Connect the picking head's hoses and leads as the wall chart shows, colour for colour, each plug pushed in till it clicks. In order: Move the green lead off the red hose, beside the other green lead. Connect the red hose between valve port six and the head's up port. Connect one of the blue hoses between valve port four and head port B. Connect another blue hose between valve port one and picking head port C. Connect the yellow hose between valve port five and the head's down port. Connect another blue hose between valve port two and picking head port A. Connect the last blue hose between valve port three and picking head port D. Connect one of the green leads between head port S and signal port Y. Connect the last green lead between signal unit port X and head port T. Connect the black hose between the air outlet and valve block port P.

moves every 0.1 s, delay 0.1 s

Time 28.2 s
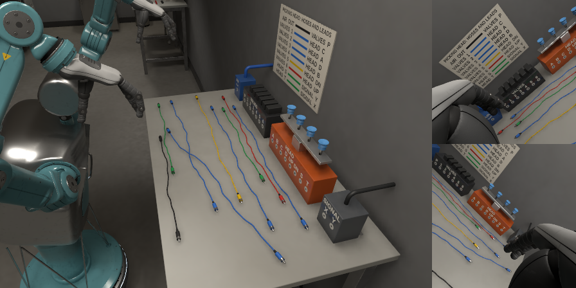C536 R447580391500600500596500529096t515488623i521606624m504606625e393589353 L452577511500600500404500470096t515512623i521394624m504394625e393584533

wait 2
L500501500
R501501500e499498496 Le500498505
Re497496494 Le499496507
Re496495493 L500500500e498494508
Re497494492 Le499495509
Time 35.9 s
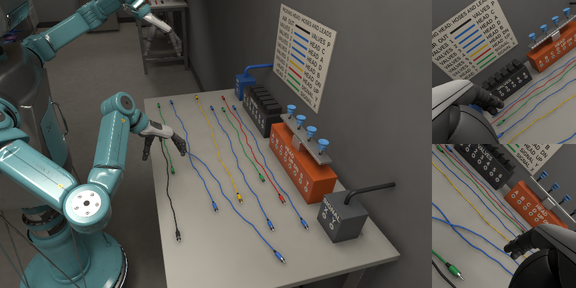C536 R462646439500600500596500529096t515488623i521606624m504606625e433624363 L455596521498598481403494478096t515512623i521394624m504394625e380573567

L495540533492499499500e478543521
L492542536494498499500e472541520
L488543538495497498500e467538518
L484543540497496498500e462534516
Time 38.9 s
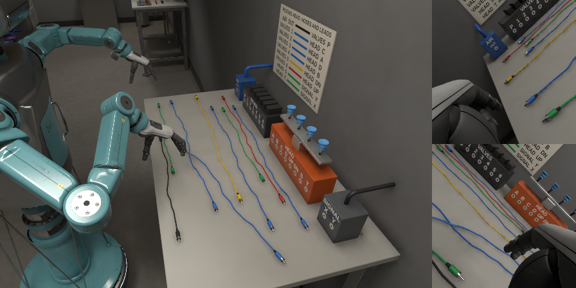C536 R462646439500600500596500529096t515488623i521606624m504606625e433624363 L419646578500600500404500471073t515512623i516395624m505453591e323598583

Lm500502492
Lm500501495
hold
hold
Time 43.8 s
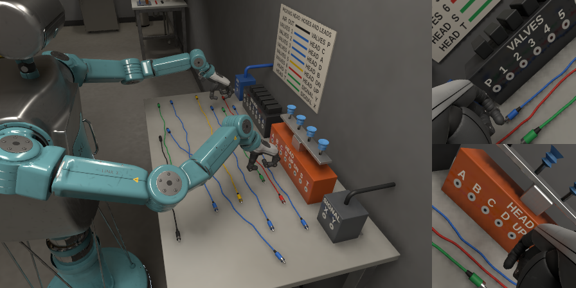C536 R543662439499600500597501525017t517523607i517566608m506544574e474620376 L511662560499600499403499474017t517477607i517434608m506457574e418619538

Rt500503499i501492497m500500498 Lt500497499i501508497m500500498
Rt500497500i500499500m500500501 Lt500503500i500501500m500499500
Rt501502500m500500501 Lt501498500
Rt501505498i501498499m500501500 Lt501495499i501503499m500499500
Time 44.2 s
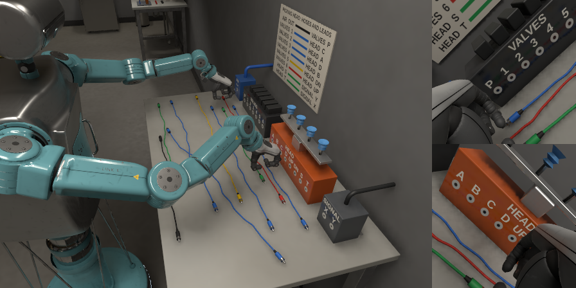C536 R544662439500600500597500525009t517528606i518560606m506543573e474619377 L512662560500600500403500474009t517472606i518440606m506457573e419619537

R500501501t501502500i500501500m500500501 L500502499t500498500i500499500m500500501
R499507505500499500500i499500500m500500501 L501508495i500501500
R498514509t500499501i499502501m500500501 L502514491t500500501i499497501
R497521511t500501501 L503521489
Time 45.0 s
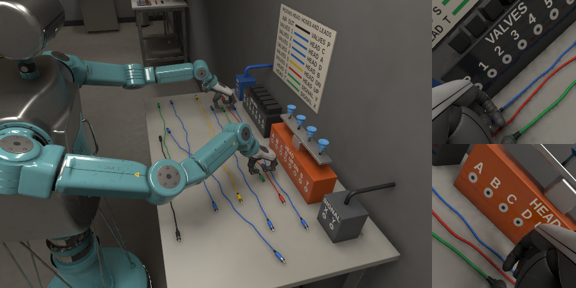C536 R543673444500600500597500526007t518531607i518562607m506544575e471622383 L513673555500600500403500474007t518469607i518437607m506456575e419624534

R499511501 L500512498
R500506500 L500506499
R500503500
Ri500500501 Li500501501
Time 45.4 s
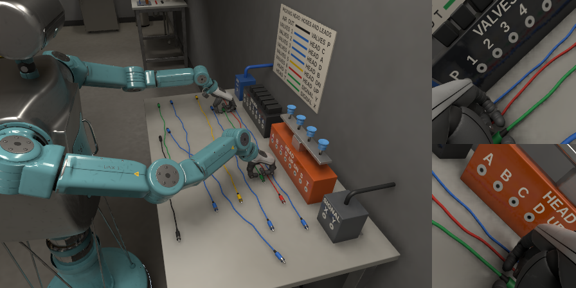C536 R543677445500600500597500526007t518531607i518563607m506544575e470624384 L513677554500600500403500474007t518469606i518437607m506456575e420625533

hold
Rt500503500i500498501 Lt500497500i500502501
Rt500505500i501495500 Lt500495500i500505500
hold
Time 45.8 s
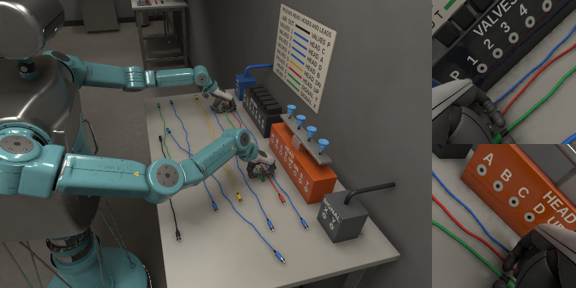C536 R543677445500600500597499526006t518532607i518562608m506544575e470624385 L514677554501600500403501474007t518468606i518437608m506456575e420625533

Ri501495500 Li501505500
Ri500495500 Li501505500
Rt500501500 Lt500499500
Rt499502500i500495500 Lt500498500i500505500
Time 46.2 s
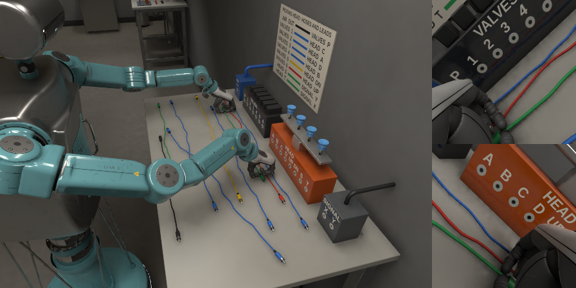C536 R543677446501600500597499526000t518536607i519557608m506544575e470624385 L514677554501600500403501474000t518464606i519442608m506456575e420625533

Rt500503500i501495500 Lt500500499i500502500
Rt500501499i500498499 Lt501497498i501504498m500500498
R499502499t501507496i501493496m500500497 Lt501491495i502509495m500500497
Rt501512493i502488493 L499501500t501488493i502512493m500500497
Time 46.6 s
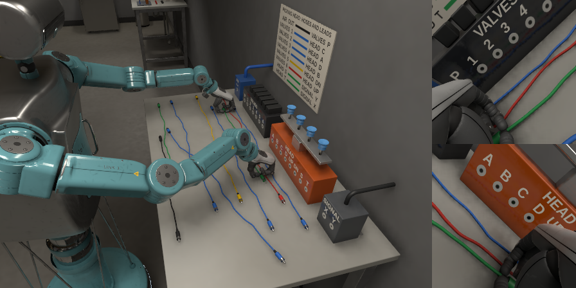C536 R543677446501600500597499526000t518537607i519555608m506544574e470624385 L514677554501600500403501474000t518464606i519445608m506457574e420625533

R500500499t502513493i503487493m500500497 Lm500500497
Rm500500497 L500500500t501489494m500500497
R499497501m500500497 L500497500m500500497
R499491501500499500500m500500497 L500491498500501500500m500500497
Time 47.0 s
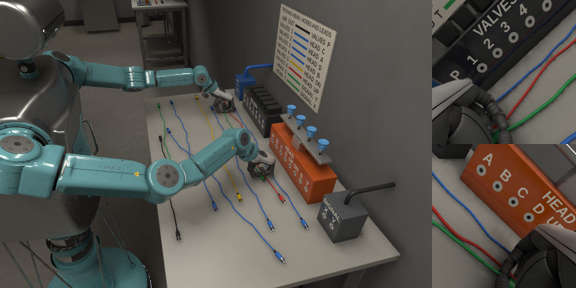C536 R543677445500600500597500526000t518538606i519553607m506544571e470624384 L513677554500600500403500474000t517461605i521447607m506456570e420625533

R498484503500498500500t502513493m500500497 L501484496500502500500i501511494m500500497
R495477507500496500500 L502476493500504500500
R491473510500494500500m500500497 L503473489500506500500t502489494m500500497
R490474511500493500500 L503475487500508500500e502489505
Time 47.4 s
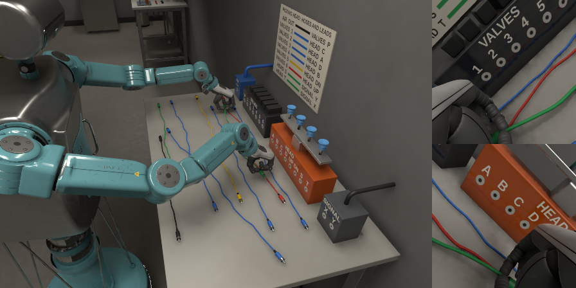C536 R541671447500600500596500529000t518538606i519553608m506544567e471622383 L514671552500600500403500477000t517461605i519447607m506456567e419624534

R491480510500493501500m500500497 L503480488500507501500
R495489506 L502489494500504501500m500499498
hold
Rm500501499 L500500500
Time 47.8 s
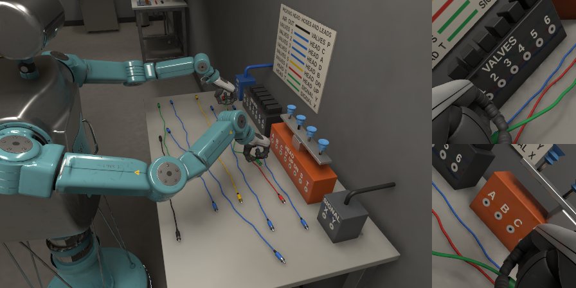C536 R538663451500600500593500537000t518538606i519553608m507544564e472620382 L515663548500600500401500486000t517461605i519447607m506456564e420620535

hold
hold
R498495494 L497495497
R496488487e504498481 L494488492
R492482478 L489482485
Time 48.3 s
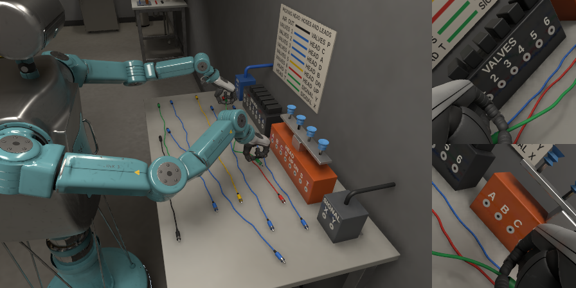C536 R538662450500600500593500537000t518538606i519553608m507545563e472620381 L515662548500600500401500486000t517461605i519447607m506455563e420620536

R489479471500501500500 L485479479
R485480463 L482480472499499500500
R482482457500501500500 L479481466
R480486453500502501500 L476485461500498500500
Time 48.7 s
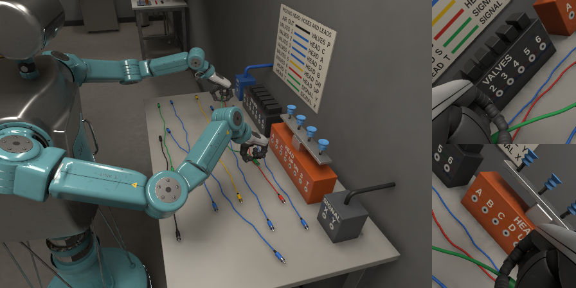C536 R533654438500600500593499536000t518538606i519553608m507545563e474621367 L509654539500600500401500485000t517461605i519447607m506455563e414620540

R479489452500502501500 L475488458500498500500
R478492452500503501500 L475492456
R477495452e486500452 L475495455499498501500
R477498452499503501500e483498452 L475498454
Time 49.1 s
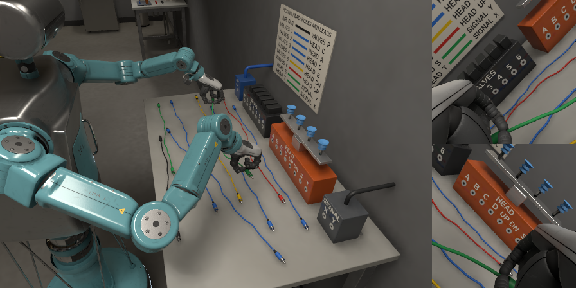C536 R525649419501600501594499533000t518538606i519553608m507545563e471623347 L499649522501600500402501483000t517461605i519447607m506455563e409623542

R477500452499503501500 L474500453500498501500
R477502452500503501500 L474501453500498501500
R477503452500503501500 L475502453500498500500
R477505452 L475505454500498500500
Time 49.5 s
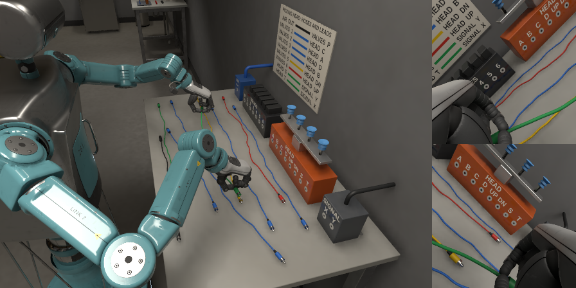C536 R515648399501600501595499530000t518538606i519553608m507545563e463622327 L488648503501600500402501480000t517461605i519447608m506455563e410626540

R478507452500502501500 L475507455500498501500e512511484
R478512453500503500500 L476511456499498501500e513512482
R479517455 L477516457
R482524461 L479524464500499500500
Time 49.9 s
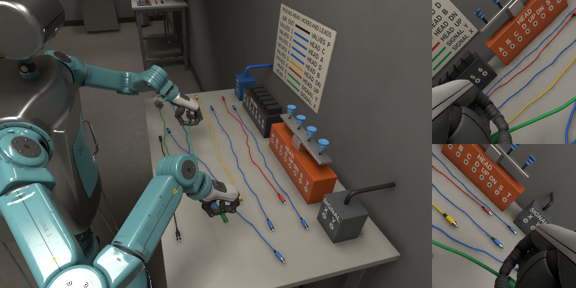C536 R506651379501600501596499526000t518538606i519553608m507545563e448616308 L478651484501600500403501477000t517461605i519447608m506455563e414631533

R486531468500501501500 L483532473
R490535476 L488536482
R493535483 L492535487
R496532489 L495531492
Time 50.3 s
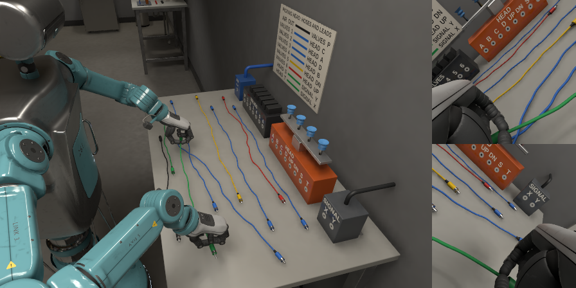C536 R500663365500600501597500525000t518538606i519553608m507545563e435607298 L471663471501600500403501476000t517461605i519447608m506455563e414640527

R497527493 L497527495
R499521497 L498521498
R500515499i503488492 L499515499t503488494i503512493
R500509500t501509494i502492494m500500501 L499509500t502492496i502508495m500500501e498500501
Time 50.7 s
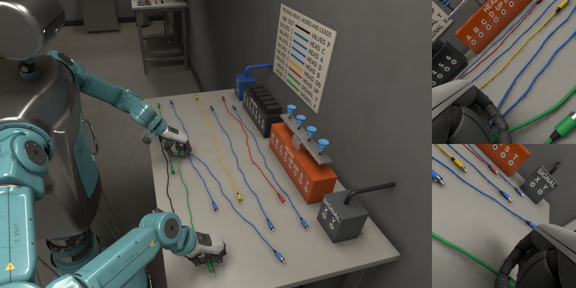C536 R499675361500600501597500525000t518538606i519553608m507545563e433609297 L469675469501600500403501476000t517461605i519447608m506455563e410644525

Rt500500499i500502498m500500502 Lt501501499i500498498m500500504e500498502
Rt500492500i499511500m500499506 Lt501508501i498489499m500500508
Rt500490501i498512501m500499510 Lt501510502i498487500m500499508
Rt500490501i498511501 Lt500510503i497489501m500500506
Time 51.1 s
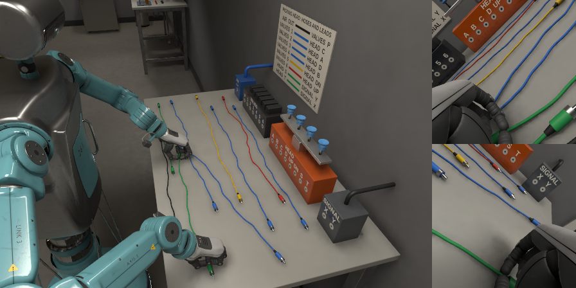C536 R499677361500600501597500525000t517537606i519556607m507544565e433610297 L469677469501600500403501476000t517463605i519444607m506456567e409644526

Rt500495500i499505500 Lt500505501i499496501m500500502
Rt500499500 Lm500501503
Lt500500499m500501501
R500496500i500499500 L500496500m500501501
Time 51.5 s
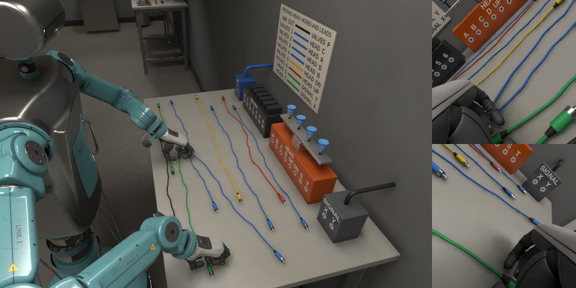C536 R499677361500600501597500525012t517528606i517566608m507544574e433610297 L469677469501600500403501476012t518472607i517434608m506456573e409644526

R500491500 L500490500m500500501
R500484500 L501484500
R500480499 L501480500
R500479499 L500479500
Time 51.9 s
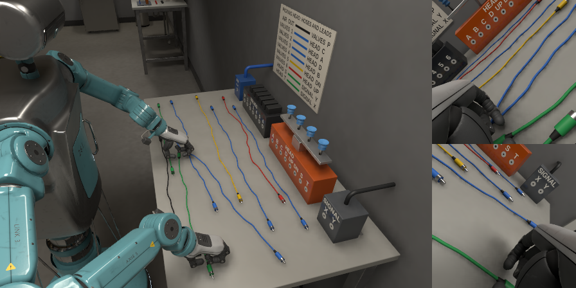C536 R499674362500600501597500525011t517528607i517566608m507544574e433608297 L469673469501600500403501476012t518472606i517434608m506456574e410643526

R500481500 L499481499
R500487500 L500487500
hold
hold
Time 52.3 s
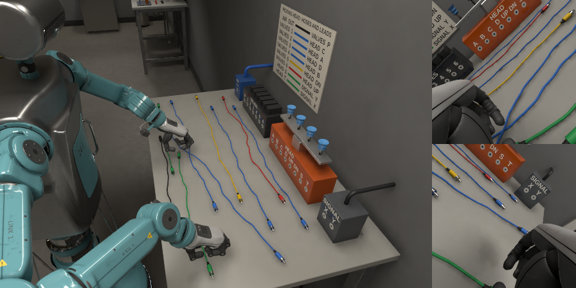C536 R499666361500600500597500525011t517528607i517566608m507544574e433604296 L469666469501600500403501476012t518472606i517434608m506456574e413642525

hold
R501492502 L500492506
R501485504 L500485513i500501500
R502483508 L499483525
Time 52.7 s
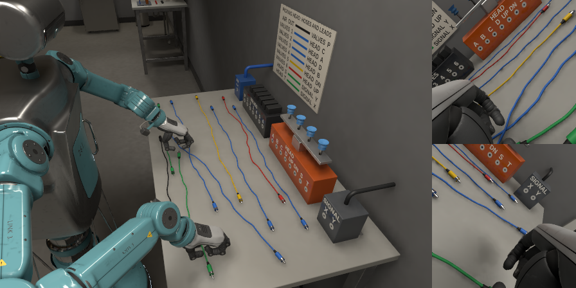C536 R499665362500600501597500525011t517528607i517566608m507544574e433604296 L469664470501600500403501476012t518472606i517434608m506456574e413641526

R503485511 L498486536500501500500e483483528
R504488513 L498489545e473479535
R504491515 L498491550500501501500
R504493515499500500500t500502499i500498499e513513509 L497494552500502501500t500499500
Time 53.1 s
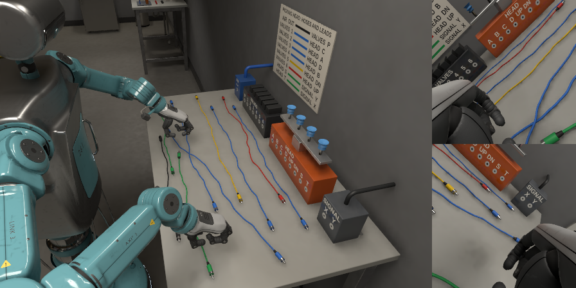C536 R500658366500600501597500525011t517528607i517566608m507544574e435607298 L469658483501600500403501477011t518472606i517435608m506456574e407634536

R504495515t500501500i500499500e514511510 L497496553
R504497516t500502499i500498499 L497497554500501500500i500501500
R504498516t500500501i500500501 L498497553500501500500
R504498516 L498498553500501500500
